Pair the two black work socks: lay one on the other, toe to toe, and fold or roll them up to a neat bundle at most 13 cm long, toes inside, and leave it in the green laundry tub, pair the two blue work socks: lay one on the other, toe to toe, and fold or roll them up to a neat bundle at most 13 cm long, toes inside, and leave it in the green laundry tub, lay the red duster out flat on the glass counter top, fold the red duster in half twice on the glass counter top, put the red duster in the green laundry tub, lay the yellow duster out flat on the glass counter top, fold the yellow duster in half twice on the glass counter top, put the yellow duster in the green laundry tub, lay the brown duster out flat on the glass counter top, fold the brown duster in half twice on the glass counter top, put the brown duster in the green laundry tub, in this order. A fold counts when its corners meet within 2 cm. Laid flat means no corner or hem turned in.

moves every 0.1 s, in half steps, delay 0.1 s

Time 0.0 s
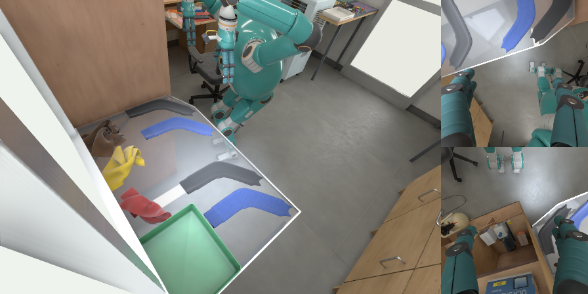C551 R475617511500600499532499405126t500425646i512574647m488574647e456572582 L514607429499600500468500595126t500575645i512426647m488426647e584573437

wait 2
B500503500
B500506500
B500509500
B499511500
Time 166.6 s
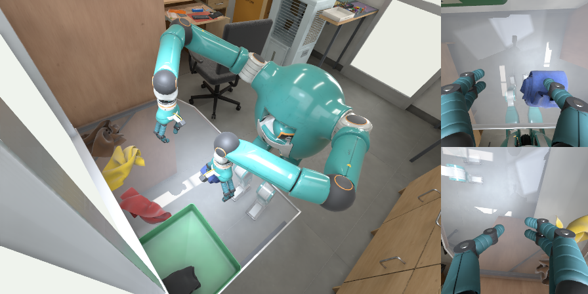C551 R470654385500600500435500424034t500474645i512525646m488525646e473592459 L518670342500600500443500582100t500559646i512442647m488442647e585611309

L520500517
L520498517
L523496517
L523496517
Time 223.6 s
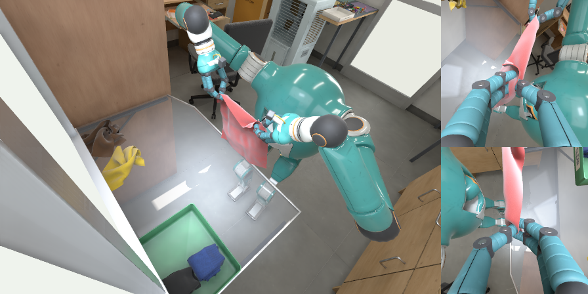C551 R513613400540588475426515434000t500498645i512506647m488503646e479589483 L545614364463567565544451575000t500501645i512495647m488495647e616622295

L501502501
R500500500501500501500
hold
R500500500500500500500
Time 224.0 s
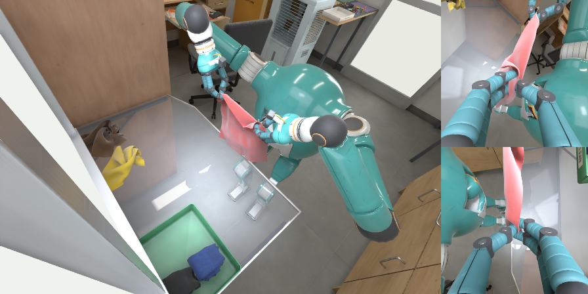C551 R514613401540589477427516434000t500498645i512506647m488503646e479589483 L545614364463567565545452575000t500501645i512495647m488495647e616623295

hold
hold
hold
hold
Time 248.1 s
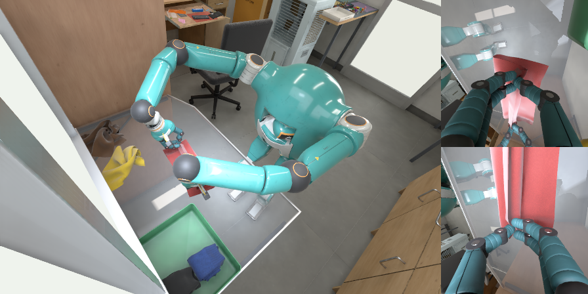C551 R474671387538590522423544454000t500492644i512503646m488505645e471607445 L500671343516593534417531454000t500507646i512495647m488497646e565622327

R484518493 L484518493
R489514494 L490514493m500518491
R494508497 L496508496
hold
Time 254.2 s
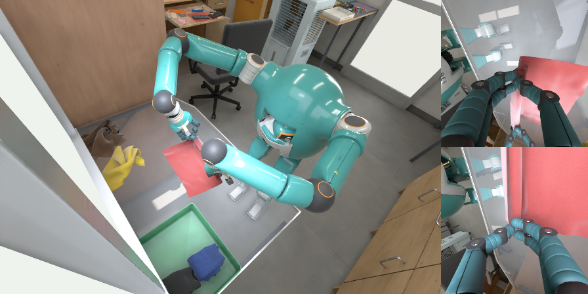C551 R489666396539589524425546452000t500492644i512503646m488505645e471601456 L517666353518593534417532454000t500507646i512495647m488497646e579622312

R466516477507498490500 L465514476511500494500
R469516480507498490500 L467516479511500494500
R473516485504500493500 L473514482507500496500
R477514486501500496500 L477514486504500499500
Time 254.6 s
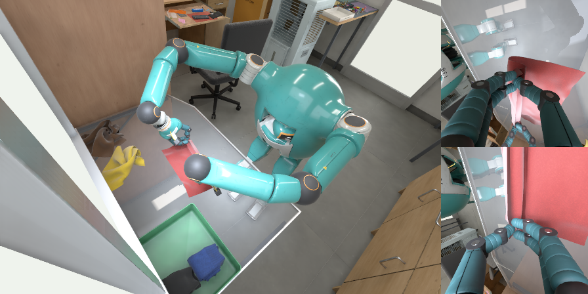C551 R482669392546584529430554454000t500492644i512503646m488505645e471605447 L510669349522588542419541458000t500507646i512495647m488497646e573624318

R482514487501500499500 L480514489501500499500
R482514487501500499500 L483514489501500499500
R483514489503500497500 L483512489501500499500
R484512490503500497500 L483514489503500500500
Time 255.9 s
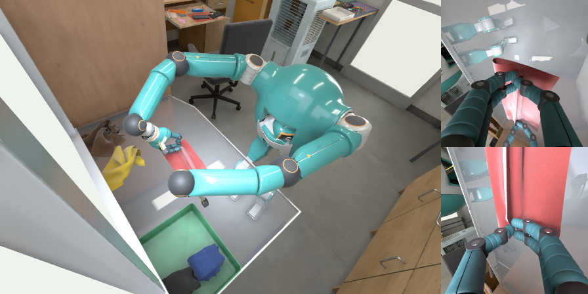C551 R475674387549581531432558456000t500492644i512503646m488505645e472612437 L503675344524586546420544460000t500507646i512495647m488497646e562626331

R499498499492500511500 L497500500489500506500
R496498499485500524500t500514492i500489494m500491495e496466535 L496500499479498513500t500481489i500513493m500512493
R494498497482500527500t500500498i500503498m500503499 L496500499476498518500t500497496i500499498m500497498
R493502496483500528500t500487502i500516501m500515502 L493500496476498518500t500513499i500485500m500483500
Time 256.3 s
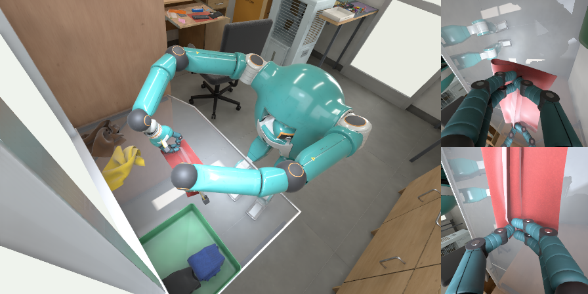C551 R474674386540588525426547452000t500492643i512504646m488505645e471609440 L502675343518591537418535455000t500507646i512495646m488497646e565625327

R489504494482500530500t500483502i500519501m500517502 L489502494476498516500t500518500i500482500m500481501
R487502493482500530500t500484503i500517502m500515502 L486500494476498516500t500517501i500484501m500483501
R487500493480500528500t500493501i500508501m500507501 L486502494476498516500t500508500i500492500m500492500
R487500490480500528500 L486502492475498517500t500502500m500497500
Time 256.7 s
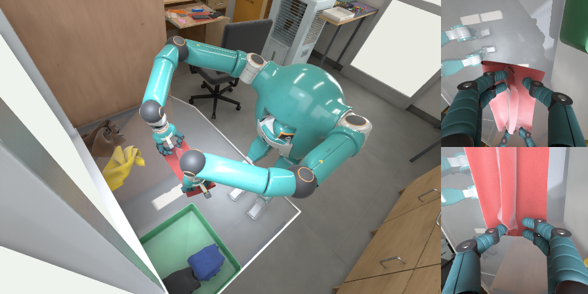C551 R471675385520597513418523448029t500476646i512522647m488522647e471604448 L499675342507598519415516449029t500524645i512478646m488478646e570622322

R486498489482500530500 L486500492475498517500
R484498490483500528500t500501500 L484498490476498516500
R484496490483500528500 L483496492477500517500
R484496490482500527500e503488520 L482496493479500516500
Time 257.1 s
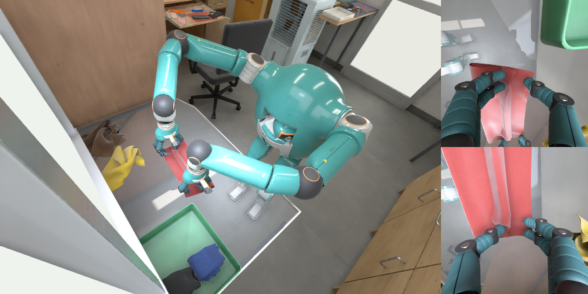C551 R467675382498600499416498446030t500476646i512523647m488523647e471601455 L496675339494600501415496447031t500524645i512476646m488477646e571619320

R484494490489500517500e503488514 L482496490484498510500
R484492490 L483496489i500501500
R483488489 L483490489
R483484489 L484482490
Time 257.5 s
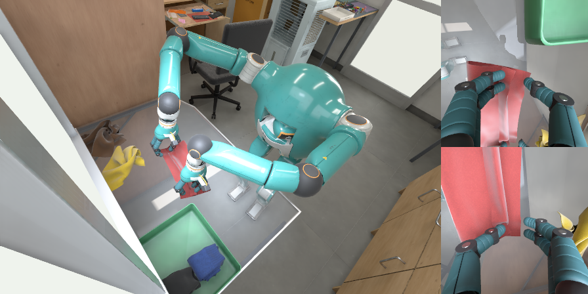C551 R464673380488599493417486447030t500476646i512523647m488523647e471599457 L492674337489599492416486447030t500524645i512477646m488477646e571617321

R486474489 L484472490
R487466490 L484466490
R486458492 L486460492
R487458493 L489460494
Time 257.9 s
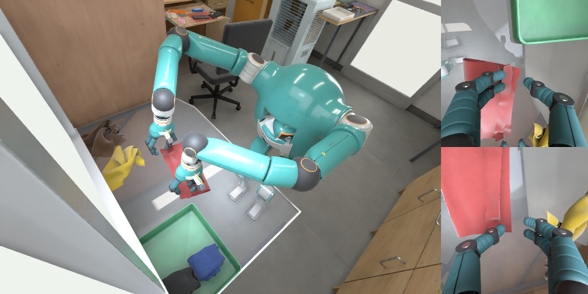C551 R460666377488599493417486447030t500476646i512523647m488523647e472598455 L488667334489599492416486447030t500524645i512477646m488477646e568614324

R493472496 L493474496
L497490497
hold
hold
R511506514493500496500 L516508510504502496500
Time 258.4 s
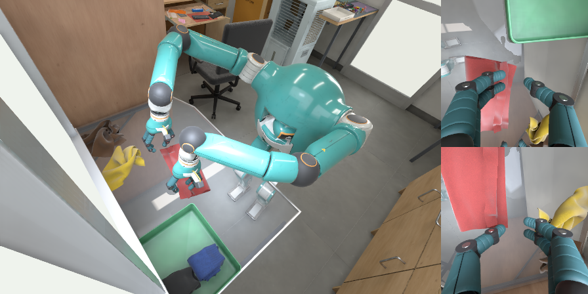C551 R459662377488599493417486447030t500476646i512523647m488523647e472597455 L487663334489599492416486447030t500524645i512477646m488477646e567612325

R520512531487502493500 L530518518507504490500
R523514540484504490500 L535524524507504487500
R524514538484504490500e504502564 L534522525507502487500
R523516534484504490500 L531522523508502486500
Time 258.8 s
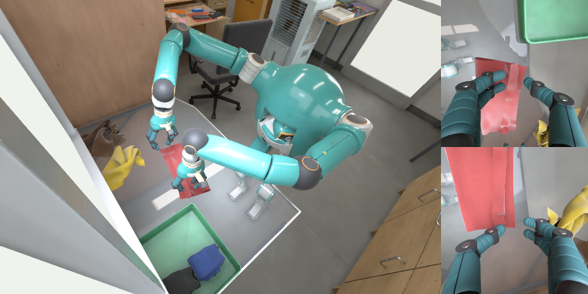C551 R463664382492599485415486449030t500476646i512523647m488523647e472598464 L492666337494600496414493449030t500524645i512477646m488477646e569614323

R518518530486502492500 L530522518507504487500
R513522521491502494500 L524524515504502493500
R509524514 L517524511503500497500
R504526507 L513524507
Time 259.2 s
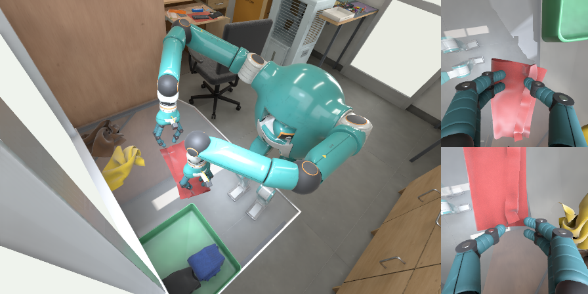C551 R467668388497597476413486452030t500476646i512523647m488523647e473599475 L499671342502600501413502450030t500524645i512477646m488477646e570616322

R500526503 L509520506
R499520499 L504518504
R499516499 L503516503
R497514497 L501512501
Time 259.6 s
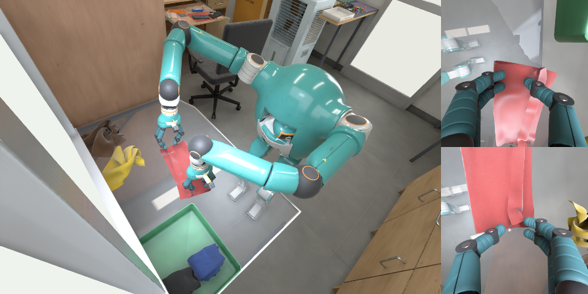C551 R467674389497597476413486452030t500476646i512523647m488523647e472601475 L501676343502600501413503450030t500524645i512477646m488477646e571619320

R494512497 L500510500
hold
hold
hold
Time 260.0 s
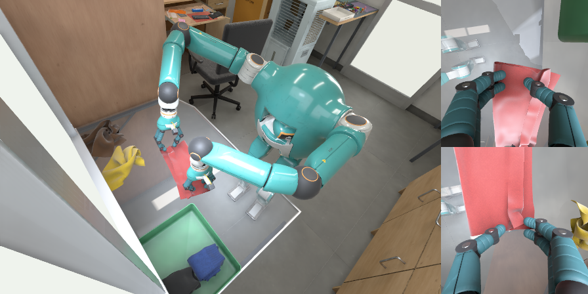C551 R466676388497597476413486452030t500476646i512523647m488523647e472602474 L501678343502600501413502450030t500524645i512478646m488477646e571620320

Li500499501
R496500496
R486502489
R479502482
R477500480 Lt500501501
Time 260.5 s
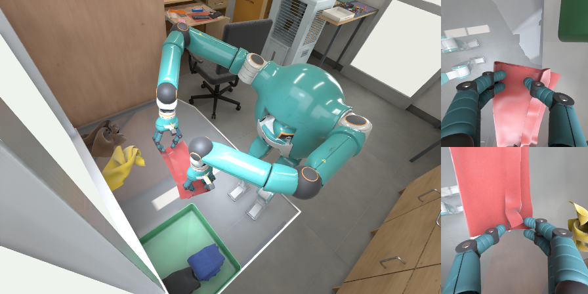C551 R464676386498597476413486452030t500476646i512523647m488523647e472602472 L501678343502600501413502450030t500524645i512478647m488477646e571620320

R480498480
R483498480 Li500498500
R489498477
R496500473
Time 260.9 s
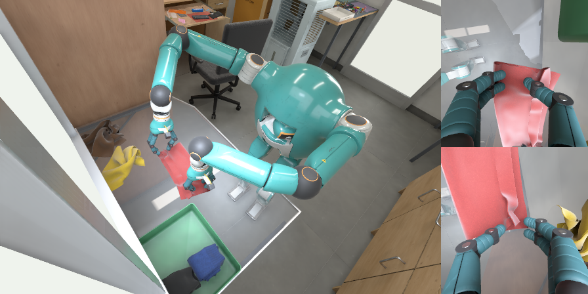C551 R460676382498597476413486452030t500476646i512523647m488523647e471603468 L501677343502600501413502450030t500524646i512477647m488477646e571620320

R506500469e498494467
R515502467
R521500462 Li500499501
R525500455
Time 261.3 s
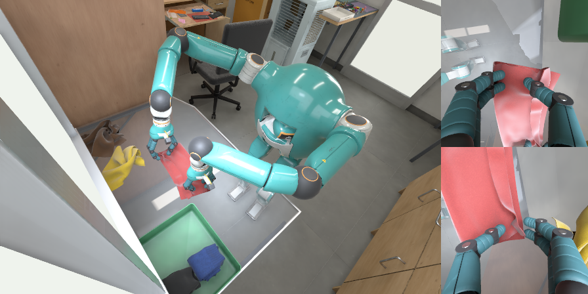C551 R463676375498597476413486452030t500476646i512523647m488523647e470602461 L501677343502600501413502450030t500524646i512476647m488477646e571620320

R527500448
R525500446
R525500443 Li500500501
R525500441e508496443 Lt500502500i500501500
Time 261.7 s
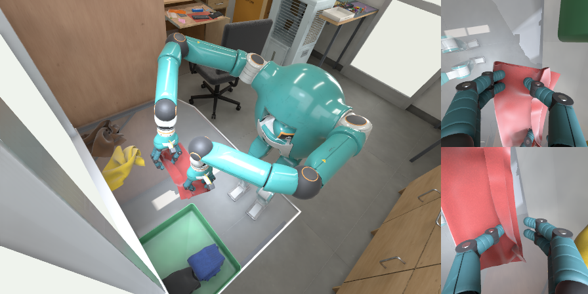C551 R468676365498597476413486452030t500476646i512523647m488523647e470603452 L501677343502600501413502450030t500524646i512476647m488477646e571620320

R525500438 Li500500499
R525498441
R520498455 Li500499500
R510500479
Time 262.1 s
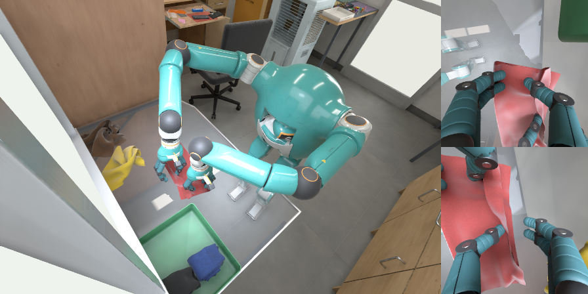C551 R474675351498597476413486452030t500476646i512523647m488523647e473603438 L501678343502600501413502450030t500524645i512477646m488477646e571620320

hold
hold
Lt500501501
L501502499
L503494500
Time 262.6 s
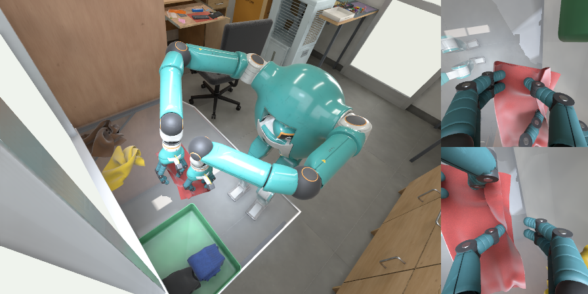C551 R474675351498597476413486452030t500476646i512523647m488523647e473603437 L501678343502600501413502450030t500524645i512477646m488477646e571620320

L504486499
L504478499
L506476497t500499500
L507476499
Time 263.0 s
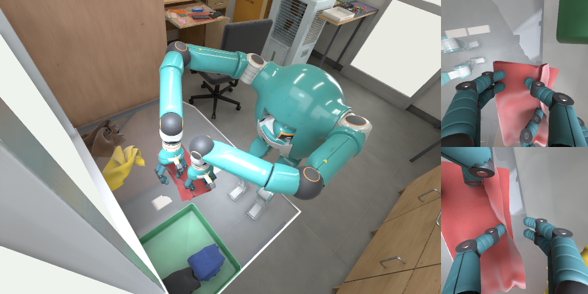C551 R474675351498597476413486452030t500476646i512523647m488523647e473603437 L501675343502600502413503450031t500525646i512477647m488477646e572619319

L510476499500502500500
R503500494 L518476499499512504500
R506502489 L524476499500524508500
R513502476 L528476497500530511500
